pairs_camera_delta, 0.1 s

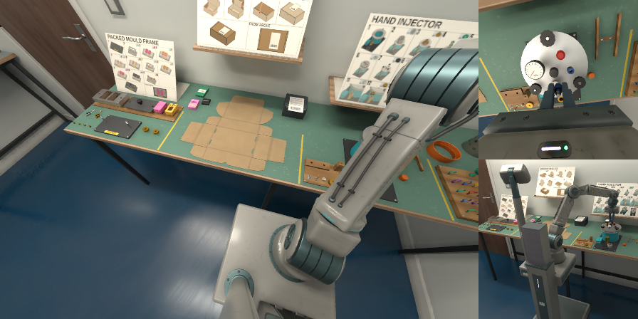R 607 -97 587, -1 53 85, 94 29 -18, 15. Base. Camera 635, 0 -53 -85

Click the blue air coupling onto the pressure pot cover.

position x=+32 y=+1 z=+10 rotation rx=+0.3 ry=+0.2 rz=-0.1 grip=-6 | base forward=+0 left=+0 turn_left=+0.0
